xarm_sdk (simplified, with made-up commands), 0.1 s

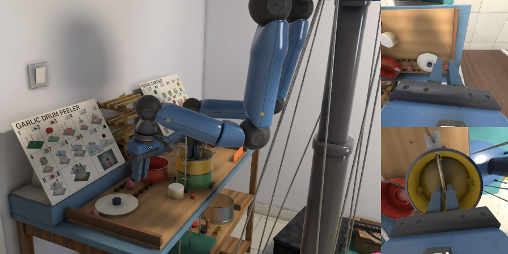R 401 -41 905, 0 -17 -99, -100 0 0, 14. L 403 370 995, 18 -4 -98, 20 98 -1, 16. Base. Camera -168 1253 1480, 40 -87 -30, -91 -42 3
right.set_servo_cartesian([400.6, -41.4, 904.7, 180.0, -9.6, -90.0])
right.set_gripper_position(128)
left.set_servo_cartesian([403.2, 369.6, 994.9, -179.7, 10.9, 168.8])
left.set_gripper_position(149)
base.move(0.0, 0.0, 0.0)

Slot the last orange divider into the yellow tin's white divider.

right.set_servo_cartesian([400.6, -41.4, 930.8, 179.9, -9.5, -89.9])
base.move(-0.1, 0.2, 0.0)
